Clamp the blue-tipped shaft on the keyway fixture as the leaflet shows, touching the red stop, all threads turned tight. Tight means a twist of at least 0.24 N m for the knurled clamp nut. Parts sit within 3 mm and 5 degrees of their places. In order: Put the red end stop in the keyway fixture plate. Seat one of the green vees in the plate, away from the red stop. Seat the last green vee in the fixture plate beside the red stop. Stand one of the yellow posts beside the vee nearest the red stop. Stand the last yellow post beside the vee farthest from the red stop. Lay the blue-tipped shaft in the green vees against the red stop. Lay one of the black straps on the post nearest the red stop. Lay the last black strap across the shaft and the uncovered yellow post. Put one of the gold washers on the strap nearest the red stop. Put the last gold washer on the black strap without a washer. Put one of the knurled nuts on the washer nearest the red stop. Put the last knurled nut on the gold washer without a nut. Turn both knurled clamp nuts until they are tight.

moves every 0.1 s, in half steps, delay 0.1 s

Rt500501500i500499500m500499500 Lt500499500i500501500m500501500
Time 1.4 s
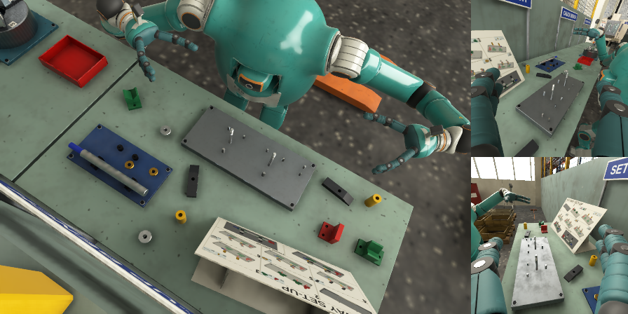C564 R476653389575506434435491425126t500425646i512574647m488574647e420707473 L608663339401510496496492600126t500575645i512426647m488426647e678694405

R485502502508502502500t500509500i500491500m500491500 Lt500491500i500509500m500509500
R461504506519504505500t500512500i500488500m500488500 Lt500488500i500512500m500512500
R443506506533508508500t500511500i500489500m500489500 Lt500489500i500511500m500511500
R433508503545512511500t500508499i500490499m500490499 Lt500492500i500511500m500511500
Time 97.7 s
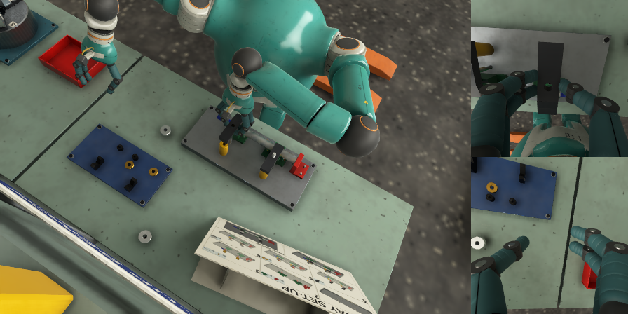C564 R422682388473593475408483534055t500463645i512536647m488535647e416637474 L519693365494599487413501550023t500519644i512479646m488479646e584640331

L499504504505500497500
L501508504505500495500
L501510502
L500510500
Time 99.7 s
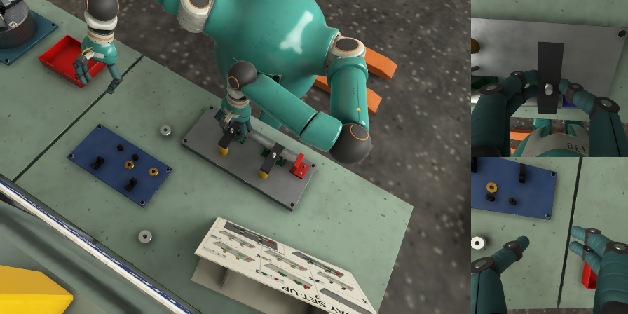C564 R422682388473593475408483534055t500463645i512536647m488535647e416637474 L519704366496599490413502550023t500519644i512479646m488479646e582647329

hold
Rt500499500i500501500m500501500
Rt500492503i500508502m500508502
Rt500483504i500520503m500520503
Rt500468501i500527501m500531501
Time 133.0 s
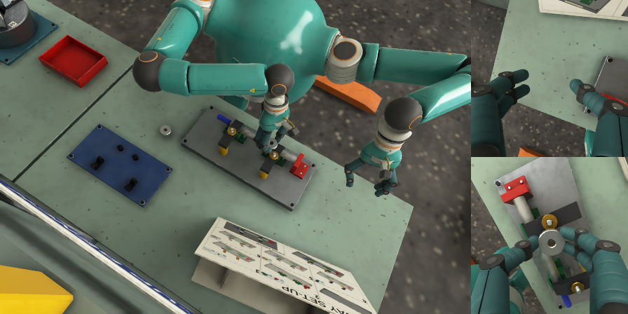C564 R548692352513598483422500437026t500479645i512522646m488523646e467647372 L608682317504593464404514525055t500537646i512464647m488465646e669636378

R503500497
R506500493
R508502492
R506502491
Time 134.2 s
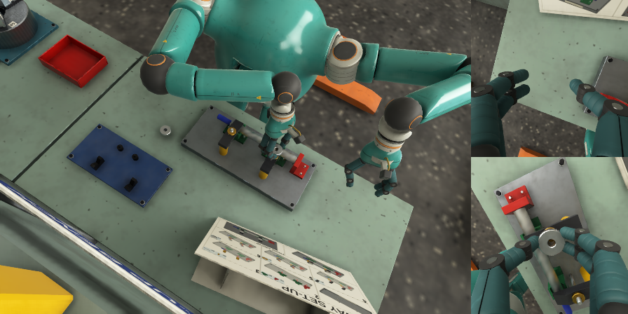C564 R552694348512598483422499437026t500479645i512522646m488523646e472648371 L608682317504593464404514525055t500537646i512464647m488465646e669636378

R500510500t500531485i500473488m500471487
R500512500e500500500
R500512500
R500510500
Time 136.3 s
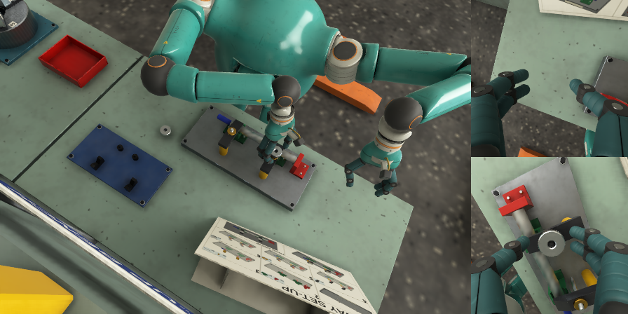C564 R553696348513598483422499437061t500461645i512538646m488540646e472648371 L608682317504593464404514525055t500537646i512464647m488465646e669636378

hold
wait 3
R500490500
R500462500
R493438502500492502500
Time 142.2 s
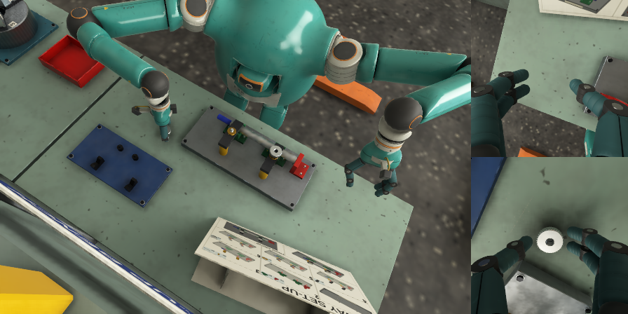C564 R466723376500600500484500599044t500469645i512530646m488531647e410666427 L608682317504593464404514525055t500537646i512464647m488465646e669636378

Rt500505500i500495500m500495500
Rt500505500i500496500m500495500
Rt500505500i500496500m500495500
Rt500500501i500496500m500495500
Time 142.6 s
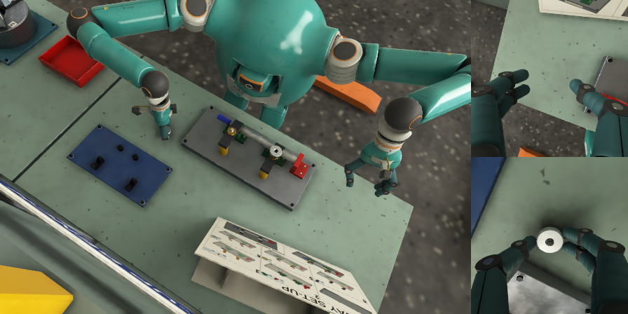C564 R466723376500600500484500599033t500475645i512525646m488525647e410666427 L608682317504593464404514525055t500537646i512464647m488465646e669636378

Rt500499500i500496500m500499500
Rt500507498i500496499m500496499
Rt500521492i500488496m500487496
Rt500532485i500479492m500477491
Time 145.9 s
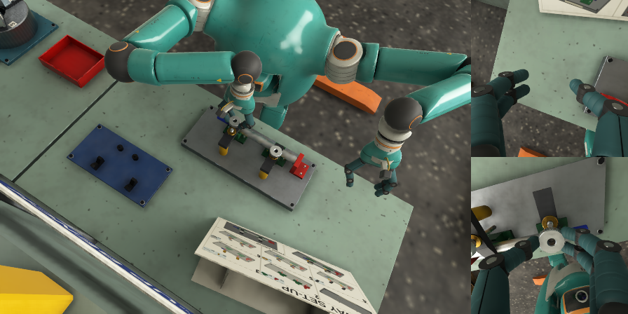C564 R522691368500600502425499566026t500479644i512523646m488523646e449649380 L608682317504593464404514525055t500537646i512464647m488465646e669636378

R494506492498500500500
R495508495
R499508498
R500510498
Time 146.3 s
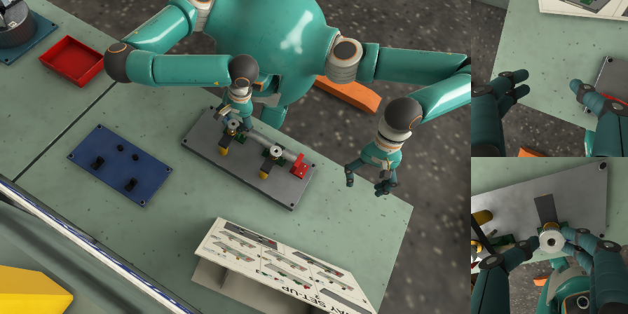C564 R520693366500600501425499566026t500479644i512523646m488523646e448650380 L608682317504593464404514525055t500537646i512464647m488465646e669636378

R500510500
R500510500
R500510500
R500512500
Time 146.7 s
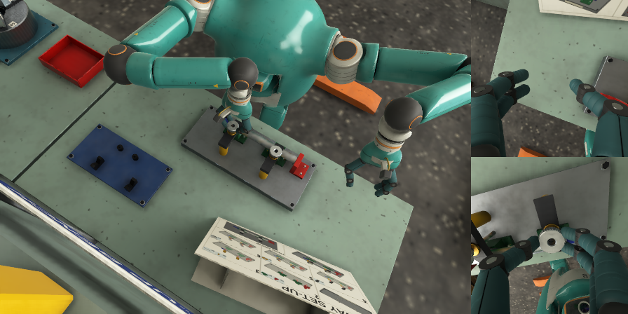C564 R520695366500600501425499566026t500480644i512523646m488523646e448651380 L608682317504593464404514525055t500537646i512464647m488465646e669636378

R500498500t500530485i500473488
hold
hold
hold
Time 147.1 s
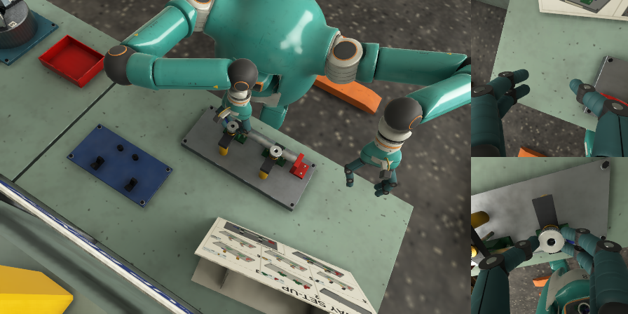C564 R520696366499600501424499566026t500479644i512522646m488522646e448651380 L608682317504593464404514525055t500537646i512464647m488465646e669636378

hold
hold
R500496498500548500500 L476488512502482507500
R499500498500596500500 L449478528504460516500
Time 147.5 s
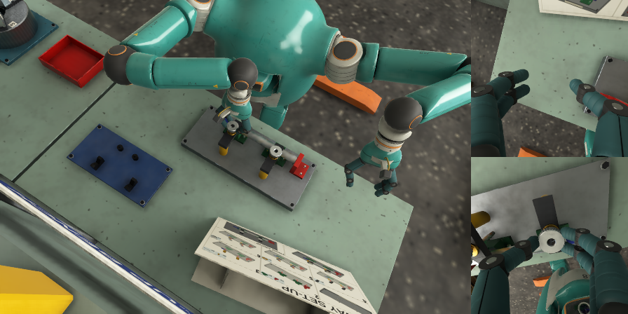C564 R520695366500600501433499574026t500479644i512522646m488522646e448651380 L607681318504593464403512520055t500537646i512464647m488465646e668636376

R496500499500616500500e492480508 L428476539503438528500
R498500501500616498500 L421480544503424536500
R498500500500616498500e493474511 L421484544501416544500
R498502500500616500500 L425490541503414544500
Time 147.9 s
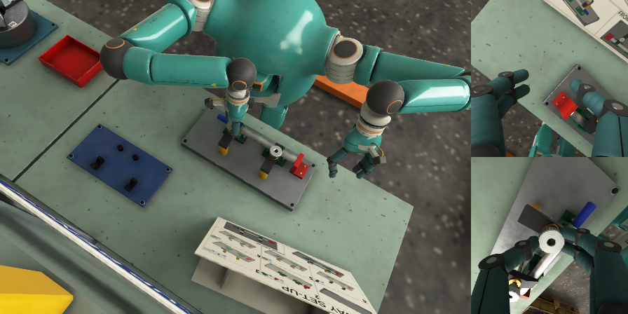C564 R520695366501600501512499599026t500479644i512522646m488522646e447646382 L590677327498594466405487470055t500537646i512464647m488465646e662638364

R498500501500618500500 L430494540505414543500
R500500502500618498500 L430496538510414542500
R500500502500618498500e498474510 L430498538512412540500e453496449
R499500504502616500500 L431502536517412537500e443494448
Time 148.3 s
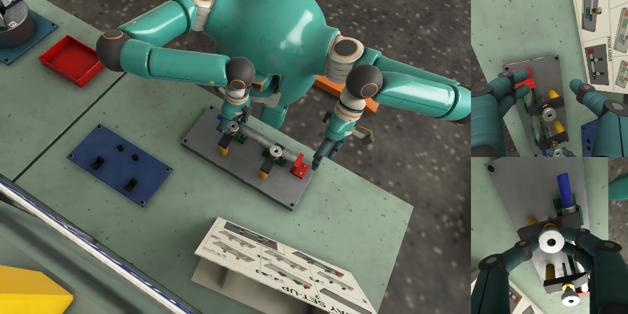C564 R519695366501600500583499555026t500479644i512522646m488522646e446641384 L574676335490594467449467421055t500537646i512464647m488465646e653639352

R500500502500616500500 L431506536526414525500e419494438
R501500502500616500500 L429512533538416512500e400498431
R501498502500616498500 L427522533543418501500e390500437
R501500502500618498500 L431534534541420494500
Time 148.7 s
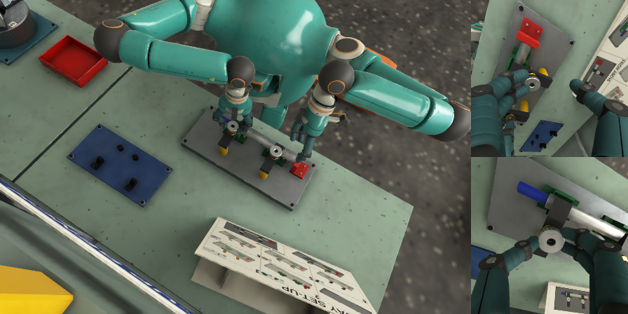C564 R519695367501600499596499474026t500479645i512522646m488522646e446636385 L559678343495599486509486401055t500537646i512464647m488465646e633638339

R503500503500618500500e506472508 L450544526529436493500
R504498501500618500500 L471546515516458496500
R506498501500616500500e508470508 L490530506506478500500
R506498501500618500500 L500512502
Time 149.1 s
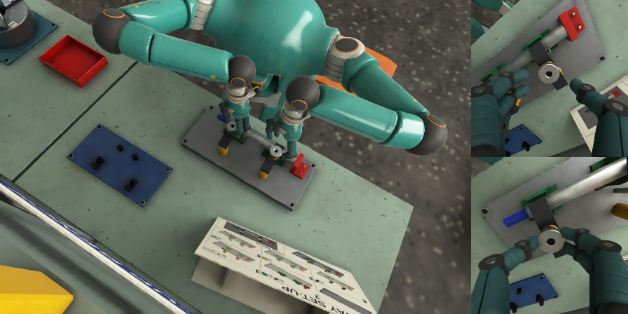C564 R519696367500600499542499409026t500479645i512522646m488522646e447630387 L551687347501600500542499409055t500537646i512464647m488465646e623641333

R506498500500616500500e510468509
R506498500500618498500
R504498499500618498500e514470510
R504498499500616500500
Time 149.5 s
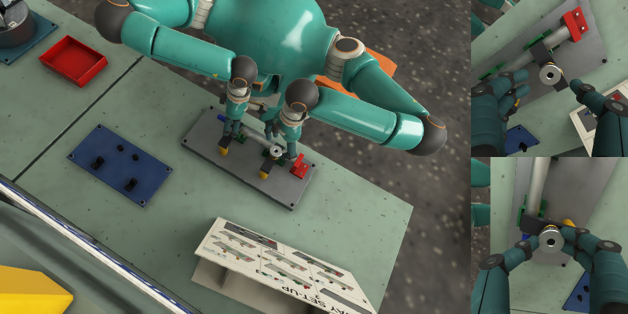C564 R520696367499600499459499409026t500479645i512522646m488522646e450624389 L551687347500600500542500409055t500537646i512464647m488465646e623641333

R505498497500618500500e518466511
R505498497500616500500
R505498497500618498500
R505498497500610498500e515470512
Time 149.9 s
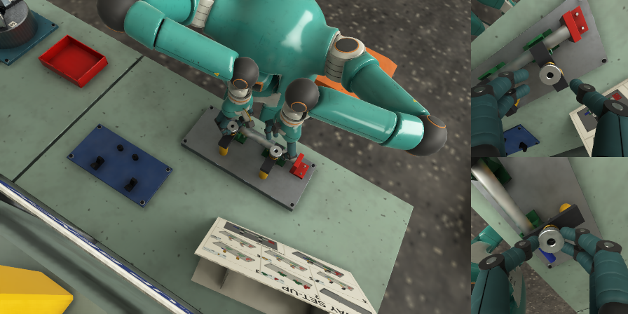C564 R520696367499600500404499471026t500479645i512522646m488522646e453617391 L551687347500600500542500409055t500537646i512464647m488465646e624641333

R502498499500570500500
R504498499500526500500
hold
hold
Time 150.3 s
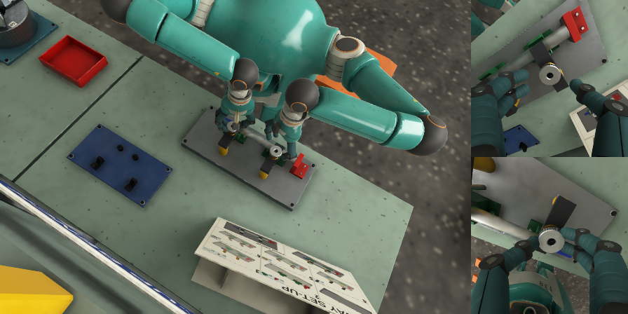C564 R520696367499600501400499502026t500479645i512522646m488522646e454614392 L551687347500600500542500409055t500537646i512464647m488465646e624641334

R500500500500500500500
hold
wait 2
R502498500500494500500t500527488i500477491m500477491 L500516500t500497500i500502500m500502501
R504498499500490500500t500512496i500490497m500490497 L500530502t500489500i500511500m500510501
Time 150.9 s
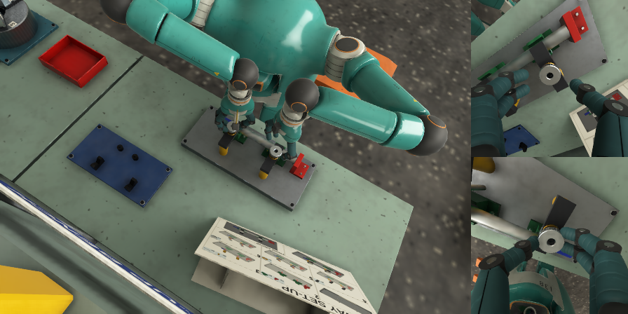C564 R520696367499600501400499501026t500479645i512522646m488522646e454615392 L552688347500600500542500409055t500536646i512464647m488465646e624641333

R504498499500488500500t500499500i500501500m500501500 L500532502t500488500i500512500m500512500
R502498500499480498500t500498500i500501500m500501500 L500524502t500488500i500512500m500512500
R502500500499442498500t500497500i500502500m500502500 L502518500t500494500i500505500m500506500
R500500500500404498500t500496500i500502500m500503500 L500514500t500499500i500505500m500505500
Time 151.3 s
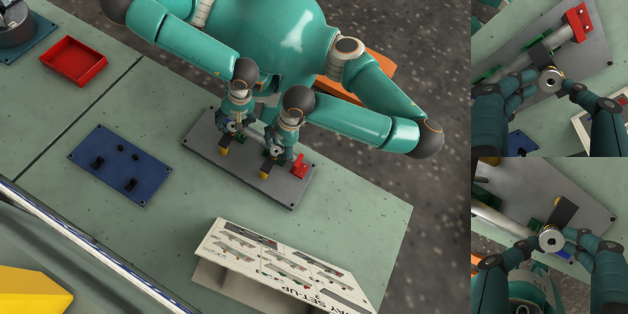C564 R521695367499600500402499479032t500477645i512526646m488525646e453617391 L551693347500600499542499409031t500525646i512477647m488477647e624643333

R498500500500386500500t500497500e484528490 L500512500t500493498i500503499m500503499
R496500501500380500500 L500506502i500503499m500503499
R498500501500380500500t500498500 L500502502501506502500t500489497i500504498m500505498
R498500500500380500500t500498500e486530490 L500502502502518500500i500505499m500506498
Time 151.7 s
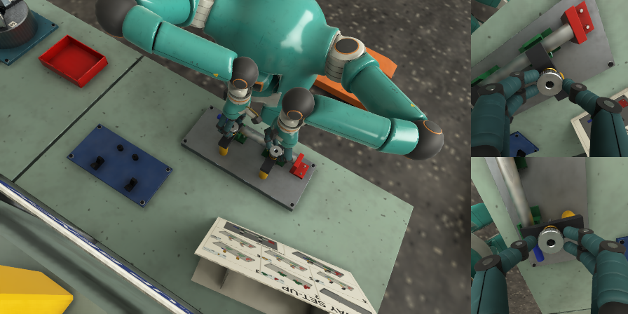C564 R520695367500600500452500412037t500473645i512527646m488527647e450623389 L552695347500600500541500409029t500525646i512479646m488479646e624644333

R498500500500380500500i500501500 L500502502500556500500t500488497i500505499
R498500500500380500500 L500502502500596500500i500506498m500507498
R499500498500380500500t500499500e492528490 L500502502502616500500t500487496i500507498e497512497
R500500498500380500500 L500502502502620500500t500486496i500508498m500508498
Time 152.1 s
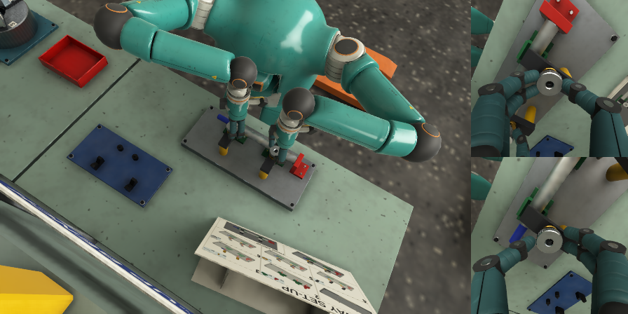C564 R520695367500600499537499407039t500472645i512527646m488527647e448630387 L552695347500600500483500401028t500524646i512479646m488479646e624647332

R500500500500380500500 L499500504500622500500
R500500500502382500500e499526489 L499500504500622500500t500485495i500509497m500509497
R500498500500380500500 L500502502502624500500
R500500502500380500500 L500502502502622500500t500483494i500510497m500511497
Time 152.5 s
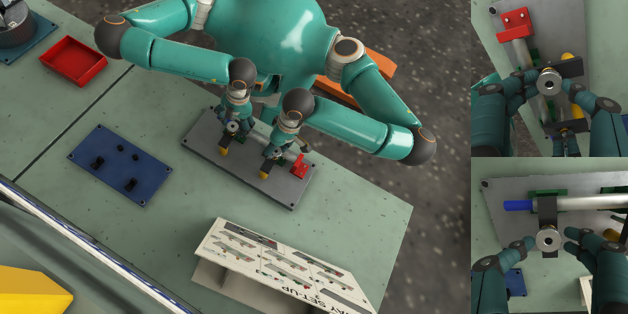C564 R520695366500600500595500470039t500471645i512527646m488527647e447636385 L551695347500600500413500451028t500524645i512479646m488479646e623651331

R500502502500380500500e498524491 L500500502500622500500e495514497
R500500500500380500500 L500500502500622500500t500482494i500512497m500512497
R500498500498382500500m500501500 L501500502500620500500i500513496m500513496e499512498
R500500500498380500500 L501500502500620500500t500481493i500514495m500514495e504496501
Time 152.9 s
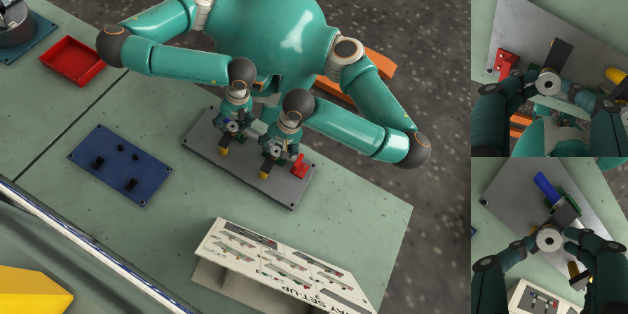C564 R520695367501600500584499554039t500471645i512527646m488528647e446641383 L551695347500600500407500536027t500523645i512478646m488478647e622654330

R500500500500380502500 L501502502500620500500
R502500500500380502500 L500500500500622500500t500480492i500515495m500516494e499510498
R500500500500382500500 L500500500500620500500t500479492i500516495e502496500
R498500500500382500500 L500500500500620500500m500517494e501490502
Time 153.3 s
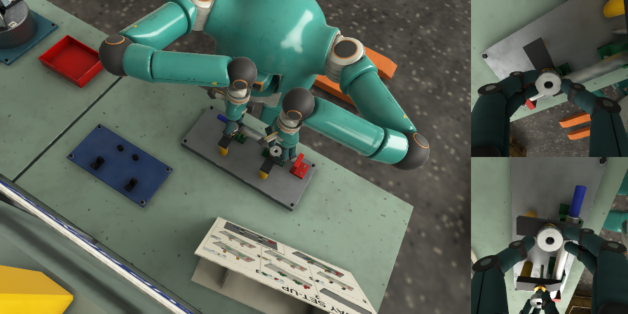C564 R520695367500600500512500599040t500471645i512527646m488528647e447647381 L552695347500600500468500595027t500523645i512478646m488479646e622653330

R500500500500380500500 L500500500500622500500
R500502500500380500500e503518495 L500500500502620500500e498508500
R500500500498380500500 L500500500502620500500e501490502
R500500500498388500500 L498500500500620500500
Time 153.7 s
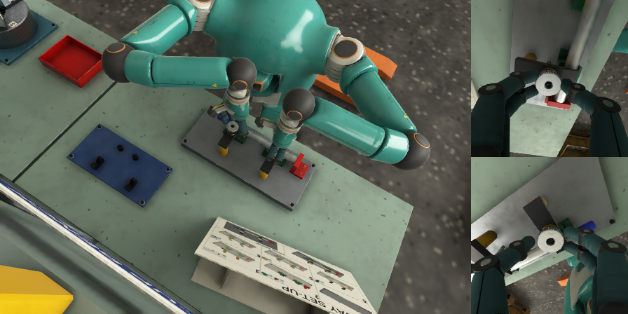C564 R520695366500600500431500572040t500471645i512527646m488528647e447651380 L552695347500600500554500584027t500523645i512479646m488479646e622653331

R500500500500428500500 L498500501500620500500
L498500500500620500500e495516497
L498500501500620500500
L498500501500614500500
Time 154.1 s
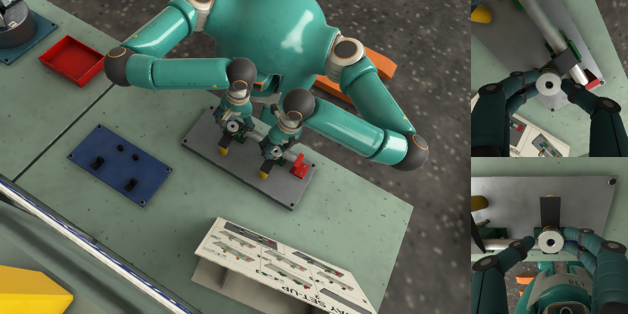C564 R520695366500600500412500547040t500471645i512527646m488528647e448653380 L552695347500600499599500512027t500523645i512479646m488479646e621656330

R500502502500500500500 L498500501502572500500i500515495m500516495
hold
L498500501500504500500
Lt500479492i500514495m500515495
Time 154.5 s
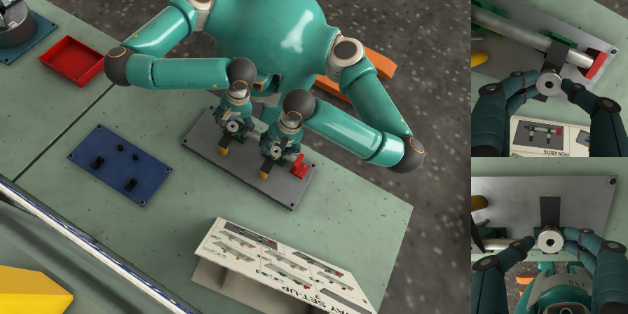C564 R520695367500600500412500547040t500471645i512527646m488528647e448653380 L552695347500600500598500480027t500523645i512479646m488479646e621658330

Lt500480492
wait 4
R500500502500504500500t500504500i500496500m500495500 L498500501500494500500t500489497i500507498m500508498
R500500502500510500500 L498500501500482500500t500499500i500501500m500501500
R500500500500512500500t500504500i500496500m500495500 L498500501500446500500t500501500i500498500m500499500e504488501
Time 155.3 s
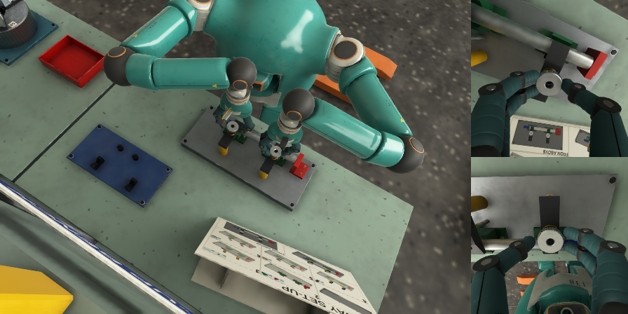C564 R520695367500600500413500550034t500474645i512525646m488525647e448653380 L552695347501600500599499485029t500524646i512479646m488479646e621658330

R498500500500520500500t500504500i500496500m500495500 L498500501500408500500t500502500i500497500m500497500
R498500500500556500500t500504500i500496500 L500502500500390500500t500503499i500496500m500496500
R500500500500594500500t500506499i500496499m500495499e497478505 L500500500500388500500i500496500m500496500
R500502500500614500500t500519493i500487496m500486495 L500500500500388500500t500502500e509480504
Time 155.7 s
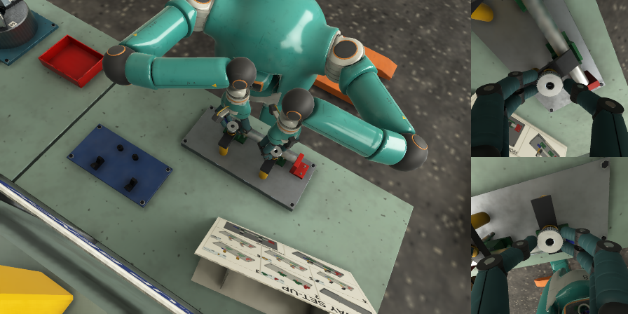C564 R520696367500600500440500580030t500476645i512522646m488523647e447650380 L551695347500600500583500555036t500528645i512475646m488475647e622655330

R500500500500620500500t500530485i500478491m500477490 L500500500500386500500t500501500i500498500m500498500
R500500500500620500500t500529486m500477491 L500500500500386500500i500498500m500498500
R502500500500620500500i500478492m500477491 L500500500498388500500
R502498500500620500500e499474506 L502500500498388500500e505480505
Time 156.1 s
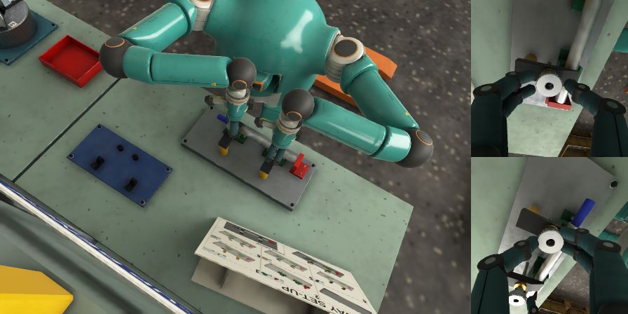C564 R520696367500600500523500597027t500478644i512521646m488522646e447646382 L551695347500600500516500599039t500529645i512473646m488473647e623651331

R502500500500620498500t500528487 L502500500500386500500
R502500500500620498500 L502500500500386500500
R504500501500620500500i500479492e502472507 L500500500500388500500
R504500501500620500500 L500500500500388500500
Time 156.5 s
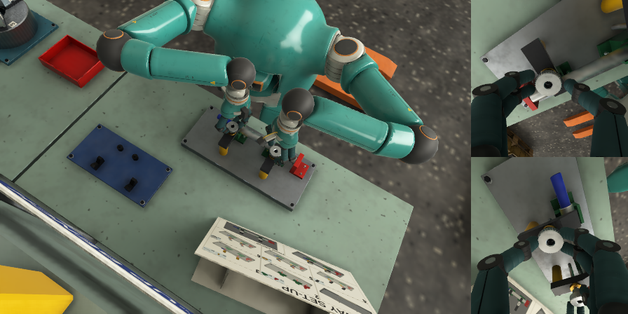C564 R519696367500600500590500544027t500478645i512521646m488521646e446641383 L551695347500600500438500578040t500529645i512472646m488472647e624648332

R504500499500620500500t500527488m500478492 L502500500500386500500e507480506
R504500499500620500500 L502500500500386500500
R502500499500620500500e502472507 L502500499500386500500
R502500499500620500500 L500500498500388500500
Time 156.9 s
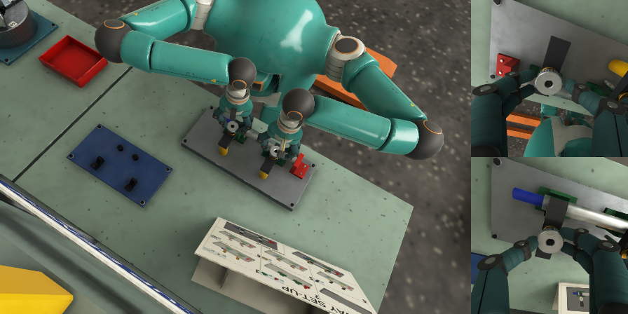C564 R520696367500600500591500459027t500478645i512521646m488521646e447635385 L552695347500600500400500506040t500529645i512472646m488472647e625644333

R502500499500620500500 L500500500500388500500
R503500497498620500500e508468510 L500500500500386498500
R503500497498620500500 L500500500500386498500e499480504
R500500498500620500500i500481493 L500500500498388500500
